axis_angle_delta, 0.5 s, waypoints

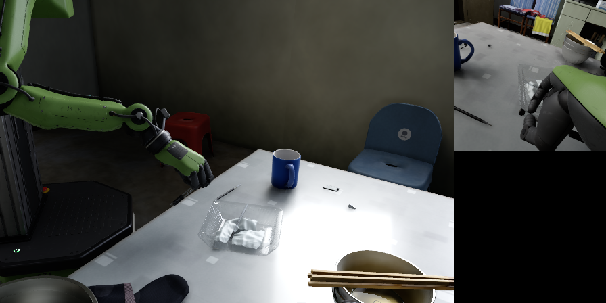R 432 -382 521, 31 17 -94, 69 -72 10, 0, tips 18 35 107, 19 53 108, 6 44 67, -10 41 59. Camera 298 -1217 973, 22 90 -39, 97 -22 3

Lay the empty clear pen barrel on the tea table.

position: -3.9 0.2 -6.5; rotation: 0.10 0.99 -0.01 5.4; thumb: 0.0 0.3 -0.1; index: 0.1 -0.3 -0.2; middle: 0.0 0.0 0.0; ring: 0.0 0.0 0.0
